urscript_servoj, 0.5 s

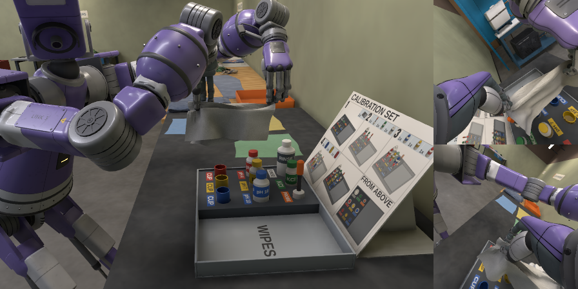R joints 115 14 -51 88 105 -97 -30, 437 57 279, 0 0 -100, -34 94 0, 0, tips 20 49 120, 19 61 124, 4 43 124, -13 49 121. L joints 129 32 -70 62 108 -86 -35, 607 119 293, 0 0 -100, -34 94 0, 0, tips 15 -46 123, 22 -50 126, 3 -45 124, -12 -47 122. Torso joints 387. Base. Camera 723 -685 480, -29 89 -36, 95 30 -3
servoj([2.0026, 0.2391, -0.8893, 1.5443, 1.8409, -1.6855, -0.5264]) # right
rq_move(255) # right
set_thumb([0.020, 0.049, 0.120]) # right
set_index([0.019, 0.061, 0.124]) # right
set_middle([0.004, 0.043, 0.124]) # right
set_ring([-0.013, 0.049, 0.121]) # right
servoj([2.2536, 0.5525, -1.2250, 1.0865, 1.8878, -1.4988, -0.6049]) # left
rq_move(255) # left
set_thumb([0.015, -0.046, 0.123]) # left
set_index([0.022, -0.050, 0.126]) # left
set_middle([0.003, -0.045, 0.124]) # left
set_ring([-0.012, -0.047, 0.122]) # left
set_torso([0.387])
set_base([0.000, 0.000, 0.0000])

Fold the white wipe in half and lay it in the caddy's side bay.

servoj([2.0021, 0.2404, -0.8886, 1.5469, 1.8415, -1.6851, -0.5250]) # right
set_thumb([0.021, 0.075, 0.103]) # right
set_index([0.020, 0.041, 0.116]) # right
set_middle([0.005, 0.034, 0.118]) # right
set_ring([-0.013, 0.048, 0.121]) # right
servoj([2.2540, 0.5528, -1.2250, 1.0880, 1.8874, -1.4985, -0.6043]) # left
set_thumb([0.021, -0.083, 0.099]) # left
set_index([0.017, -0.023, 0.111]) # left
set_middle([0.006, -0.035, 0.118]) # left
set_base([0.052, -0.082, -0.0001])
